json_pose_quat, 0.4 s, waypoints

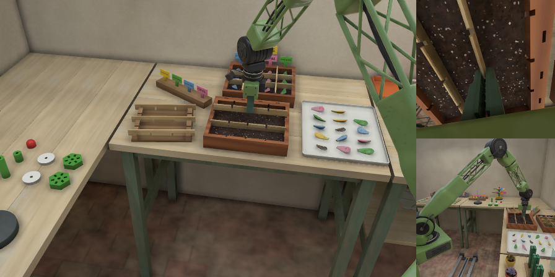R 865 -233 54, 0 0 -100, 63 -78 0, 4. Base. Camera 73 670 831, 60 -53 -60, -66 -75 1
{"arm": {"position": [0.865, -0.233, 0.054], "rotation": [0.000, -0.943, -0.331, 0.001], "gripper": 0.004}, "base": [0.000, 0.000, 0.000]}

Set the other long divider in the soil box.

{"arm": {"position": [0.865, -0.233, 0.037], "rotation": [0.000, -0.944, -0.331, 0.001], "gripper": 0.001}}
